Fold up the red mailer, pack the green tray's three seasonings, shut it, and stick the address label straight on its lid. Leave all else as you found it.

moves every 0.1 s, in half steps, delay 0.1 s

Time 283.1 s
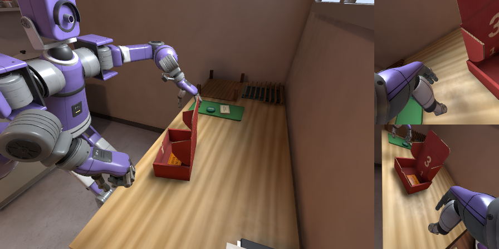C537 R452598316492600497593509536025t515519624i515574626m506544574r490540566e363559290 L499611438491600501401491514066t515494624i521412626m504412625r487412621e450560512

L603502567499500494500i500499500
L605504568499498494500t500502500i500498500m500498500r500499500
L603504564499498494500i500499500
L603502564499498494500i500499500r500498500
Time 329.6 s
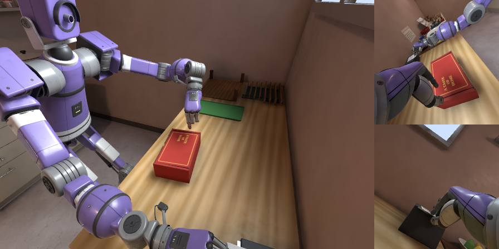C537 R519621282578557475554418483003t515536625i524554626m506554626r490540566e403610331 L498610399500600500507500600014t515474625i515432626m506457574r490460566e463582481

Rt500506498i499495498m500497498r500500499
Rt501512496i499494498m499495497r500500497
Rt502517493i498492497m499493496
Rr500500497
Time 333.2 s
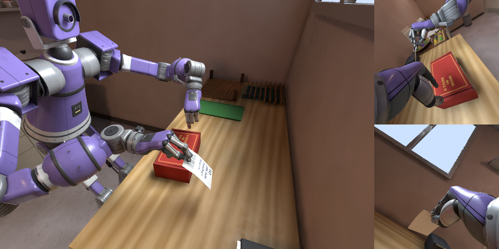C537 R495593337579557478554418481000t515539624i523548625m506551624r490543556e385590302 L498609399500600500507500600014t515474625i515432626m506457574r490460566e463582482

R463498595502498499500
R463500595503498501500
R466500589
R468504588500498500500
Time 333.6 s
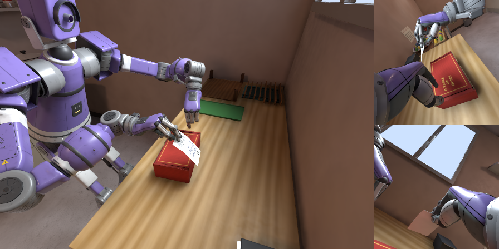C537 R487592358579557480554418481000t515539624i523548625m506551624r490543556e391597309 L498609399500600500507500600014t515474625i515432626m506457574r490460566e463582482

R476514568
R486528537
R494526515
R499512503
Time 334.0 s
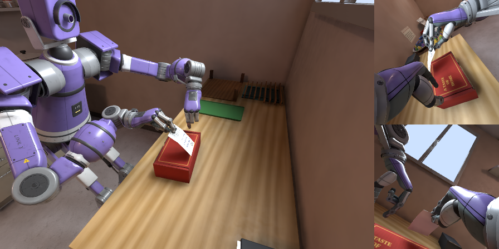C537 R482596370580557480554418481000t515539624i523548625m506551624r490543556e395604318 L498609399500600500507500600014t515474625i515432626m506457574r490460566e463582482

hold
hold
hold
hold
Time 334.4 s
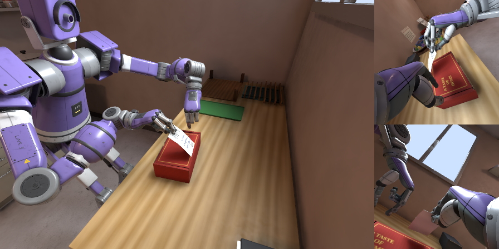C537 R482597370580557480554418481000t515539624i523548625m506551624r490543556e395605318 L498609399500600500507500600014t515474625i515432626m506457574r490460566e463582482

hold
R501500497
Rt503513495i499497498e502494495
hold
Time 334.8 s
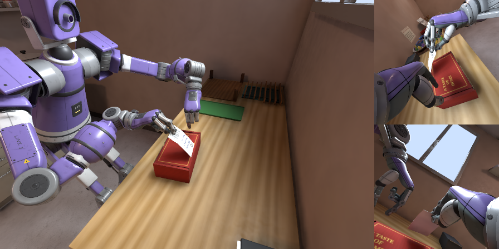C537 R482597369580557480554418481000t515539624i523548625m506551624r490543556e395605318 L498609399500600500507500600014t515474625i515432626m506457574r490460566e463582482

hold
R501514497508506498500 L501502468
R502530495516512496500 L500504436
R495532496512510498500 L500506429
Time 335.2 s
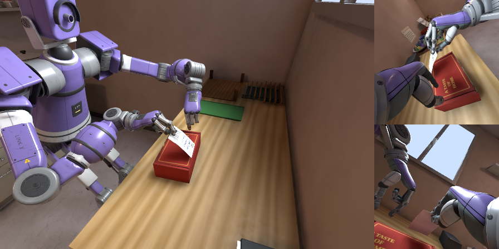C537 R482599369580557480553418477000t515539623i523548625m506551624r490543556e395605318 L498610395500600499507501600014t515474625i515432626m506457574r490460566e464582480

R488526502 L501506443
R481526506 L498502467
R478530505
R479534507 L500500500500500500500
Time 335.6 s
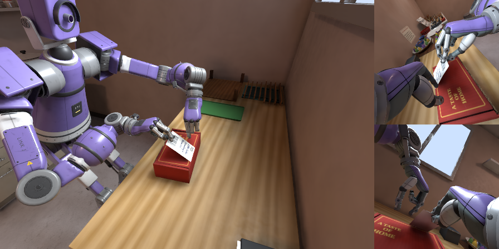C537 R480606369579557480551419472000t515539623i523548625m506551624r490543556e392609321 L498610385500600500507500600014t515474625i515432626m506457574r490460566e466583469

R482536505
R488532502
R490528503e492504498
R494520501
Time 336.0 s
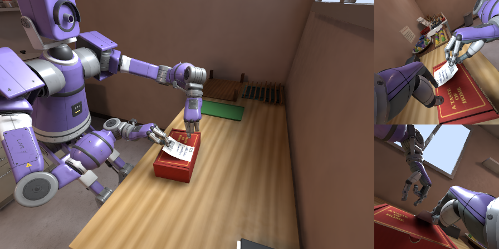C537 R476613370579557480552419472000t515539623i523548625m506551624r490543556e387612321 L498611385500600500507500600014t515474625i515432626m506457574r490460566e466583469

R497510499
R500506500
hold
hold
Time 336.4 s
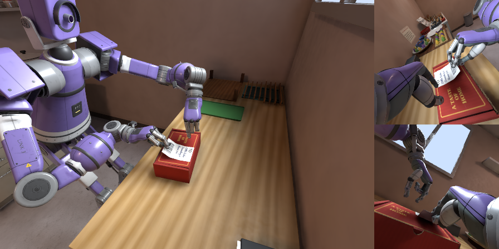C537 R475615370579557480551419472000t515539623i523548625m506551624r490543556e387612321 L498610385500600500507500600014t515474625i515432626m506457574r490460566e466583469

hold
L496504468
L493508433e507494446
L491514416e507494433
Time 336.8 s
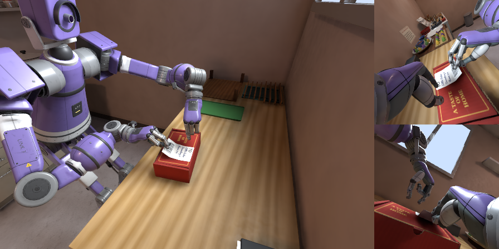C537 R475615371579557480552419472000t515539623i523548625m506551624r490543556e387612321 L497611380500600500507500600014t515474625i515432626m506457574r490460566e466583467

L493520424
L492532447
L497536474
L499532494
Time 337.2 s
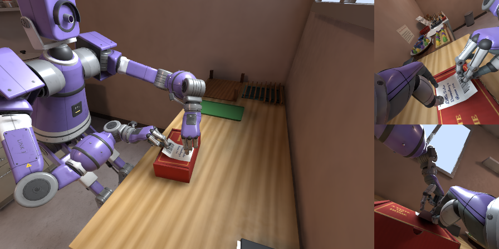C537 R475615370579557480552419472000t515539623i523548625m506551624r490543556e387612321 L496616366500600500507500600014t515474625i515432626m506457574r490460566e467583454

L499522498
hold
hold
hold
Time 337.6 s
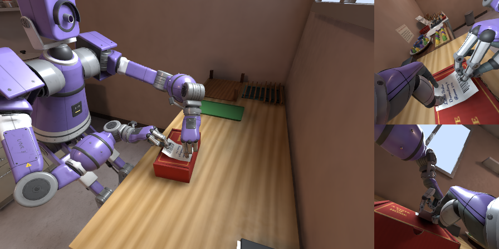C537 R475615370579557480551419472000t515539623i523548625m506551624r490543556e387612321 L496619366500600500507500600014t515474625i515433626m506457574r490460566e466584453

Rt501507498i500499500m500497499
Rt501500500i500501500m500499500
Rt500499500m500501500
Rt500498500i500502501m500502500 Lt500498499
